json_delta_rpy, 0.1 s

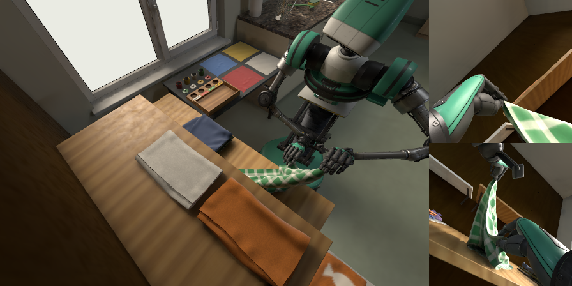R 461 60 58, 92 1 -38, 38 -1 92, 0, tips 17 52 123, 22 63 126, 3 45 124, -13 47 122, -28 49 109. L 568 185 314, 100 -6 1, 2 22 -98, 0, tips 13 -49 122, 22 -52 126, 2 -50 127, -12 -47 122, -28 -49 109. Base. Camera 1048 151 949, -39 -43 -81, -68 73 -6

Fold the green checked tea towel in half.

{"right": {"position": {"x": 2.6, "y": -6.3, "z": 6.4}, "rotation": {"roll": 0.0, "pitch": 0.0, "yaw": 0.9}}, "left": {"position": {"x": 0.3, "y": -0.3, "z": 2.8}}}
